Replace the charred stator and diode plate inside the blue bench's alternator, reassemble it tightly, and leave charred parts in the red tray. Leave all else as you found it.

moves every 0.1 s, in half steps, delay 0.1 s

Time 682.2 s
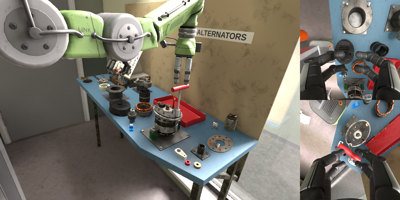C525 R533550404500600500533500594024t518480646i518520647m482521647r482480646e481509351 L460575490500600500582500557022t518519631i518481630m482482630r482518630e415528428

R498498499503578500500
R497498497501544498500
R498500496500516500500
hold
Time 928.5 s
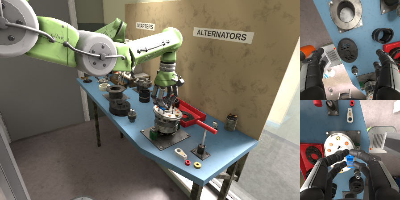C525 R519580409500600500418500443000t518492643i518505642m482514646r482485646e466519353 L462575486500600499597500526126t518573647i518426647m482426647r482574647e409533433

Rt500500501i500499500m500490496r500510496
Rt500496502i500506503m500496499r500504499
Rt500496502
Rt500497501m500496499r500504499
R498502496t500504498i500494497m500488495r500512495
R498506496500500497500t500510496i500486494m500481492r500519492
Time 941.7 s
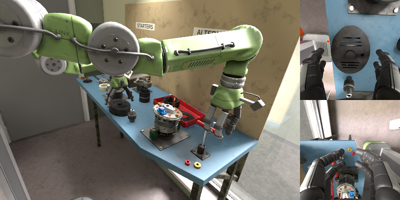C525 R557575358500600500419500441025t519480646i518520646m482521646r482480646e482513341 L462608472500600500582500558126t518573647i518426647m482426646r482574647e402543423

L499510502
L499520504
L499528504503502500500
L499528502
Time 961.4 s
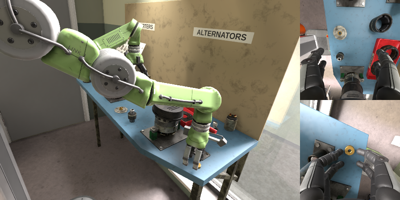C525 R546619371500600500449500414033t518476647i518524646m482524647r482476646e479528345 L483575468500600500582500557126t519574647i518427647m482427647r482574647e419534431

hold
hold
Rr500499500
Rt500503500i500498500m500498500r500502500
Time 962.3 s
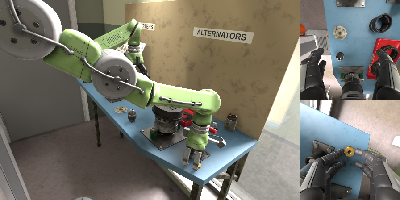C525 R546620371500600500449500414024t518480647i518519647m482520646r482480646e480528345 L483575468500600500582500557126t519574647i518427647m482427647r482574647e419534431

R497502497t500501499i500499499m500498500r500501500
Rt500507498i500490497m500493498r500507498
Rt500512495i500483493m500486494r500514494
Rt500517494i500477491m500481492r500519492
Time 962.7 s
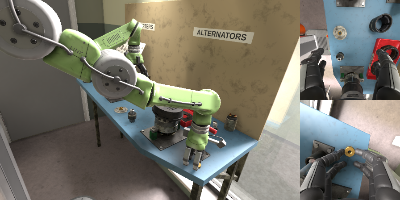C525 R547620371500600500449500414022t518481647i518519646m482515646r482485646e479528345 L483575468500600500582500557126t519574647i518427647m482427647r482574647e419534431

R497500497m500486493
R497490497m500492496
R497476497t500516494
R500450500
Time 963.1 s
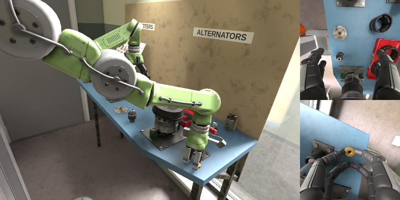C525 R546619371500600500449500414020t518482646i518518646m482506642r482494642e479528345 L483575468500600500582500557126t519574647i518427647m482427647r482574647e419534431

R497430500i500478491
R497406500
R497390500e488464495 Le502502501
R496380507500492500500
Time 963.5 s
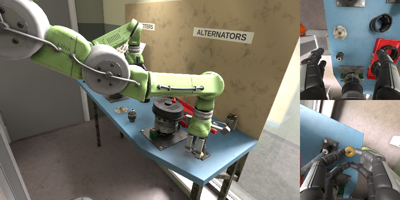C525 R546603371500600500449500414020t518482646i518518646m482506642r482494642e476525344 L483575468500600500582500557126t519574647i518427647m482427647r482574647e419534431

R492386519500480500500
R481406547499446502500
R471428578499412502500
R465446598499392502500
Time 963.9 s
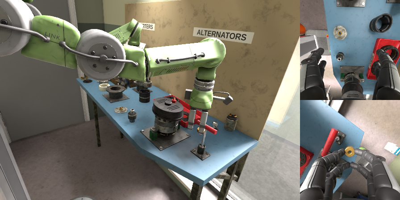C525 R544582377501600500474500404020t518482646i518518646m482506642r482494642e473517344 L483575468500600500582500557126t519574647i518427647m482427647r482574647e419534431

R462456604499384502500
R461464606500382500500
R460468604500382500500
R462474598502386501500
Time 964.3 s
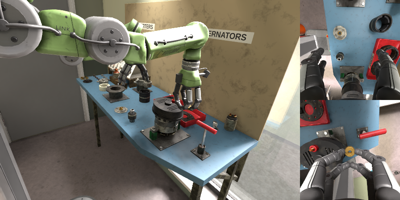C525 R537574399501600499553499415020t518482646i518518646m482506642r482494642e474511352 L483575468500600500582500557126t519574647i518427647m482427647r482574647e419534431

R465482591502394501500
R473496569502420501500
R481504544500448500500
R489504519500474500500
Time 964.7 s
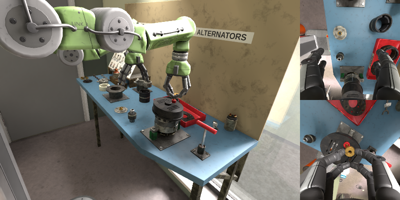C525 R530571416500600499594500466020t518482646i518518646m482506642r482494642e475506361 L483575468500600500582500557126t519574647i518427647m482427647r482574647e419534431

R496500505
R500498497503500500500
hold
hold
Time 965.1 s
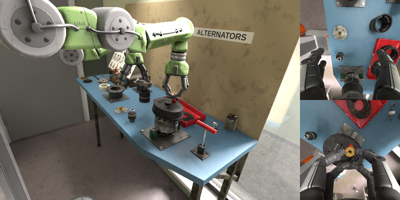C525 R530572418500600500596500473020t518482646i518518646m482506642r482494642e475506363 L483575468500600500582500557126t519574647i518427647m482427647r482574647e419534431

hold
hold
R498506499
R500514497
R500516497
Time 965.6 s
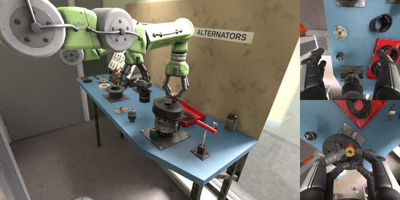C525 R530573418500600500596500473020t518482646i518518646m482506642r482494642e475506362 L483575468500600500582500557126t519574647i518427647m482427647r482574647e419534431

R498514499
R498508499
hold
hold
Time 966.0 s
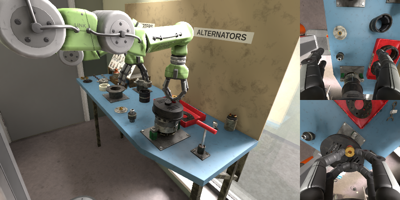C525 R530575418500600500596500473020t518482646i518518646m482506642r482494642e476507362 L483575468500600500582500557126t519574647i518427647m482427647r482574647e419534431

R498502499
R498502499499504502500
R494502500499528502500
R490502502500558500500
R488502505500588500500
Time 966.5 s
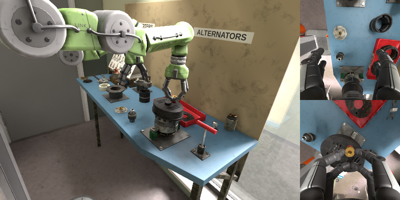C525 R530575418500600500594500466020t518482646i518518646m482506642r482494642e476508363 L483575468500600500582500557126t519574647i518427647m482427647r482574647e419534431

R485502508500608500500
R487502513500616500500
R490502515500618500500
R494502516500620500500
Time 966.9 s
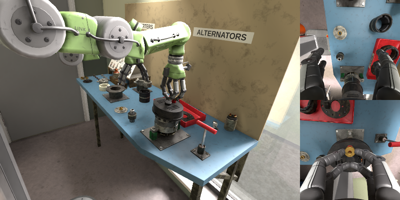C525 R527575420500600500550500413020t518483646i518518646m482506642r482494642e475511363 L483575468500600500582500557126t519574647i518427647m482427647r482574647e419534431

R497500516500618500500
R501502517502618501500
R504502517502620501500
R508502512500618500500
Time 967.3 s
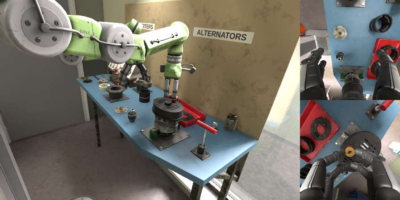C525 R527575423500600500468500405019t518483646i518518646m482506642r482494642e475514365 L483575468500600500582500557126t519574647i518427647m482427647r482574647e419534431

R509502511500616500500
R512502507502616501500
R515502504502618501500
R516502500502618501500
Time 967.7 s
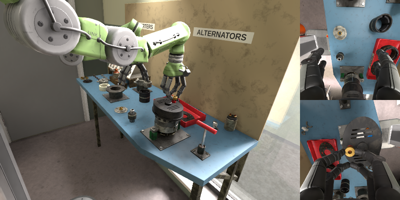C525 R529575426501600500408501460019t518483646i518518646m482506642r482494642e478516368 L483575468500600500582500557126t519574647i518427647m482427647r482574647e419534431

R515502497500618500500
R515502494500616500500
R513502490500618500500
R510502488502618501500
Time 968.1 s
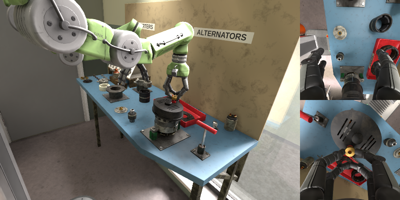C525 R533575426501600500409501541019t518483646i518518646m482506642r482494642e480518369 L483575468500600500582500557126t519574647i518427647m482427647r482574647e419534431

R510502485502618501500
R506502484500618500500
R503502481500618500500
R498502480500618500500
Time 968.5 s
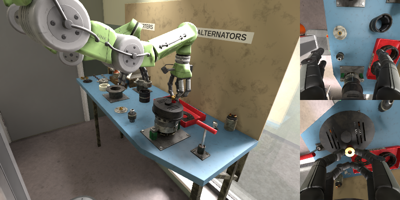C525 R535575423500600500470500595019t518483646i518518646m482506642r482494642e481521368 L483575468500600500582500557126t519574647i518427647m482427647r482574647e419534431

R495502481500618500500
R491502482500618500500
R487502484500620500500
R486502486500618500500
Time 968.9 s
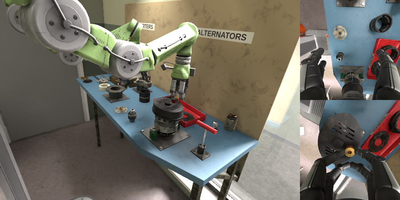C525 R535575420500600500551500586019t518482647i518518646m482506642r482494642e480525366 L483575468500600500582500557126t519574647i518427647m482427647r482574647e419534431

R483502489500616500500
R485502493500600500500
R487502497500580500500
R491502498500546500500
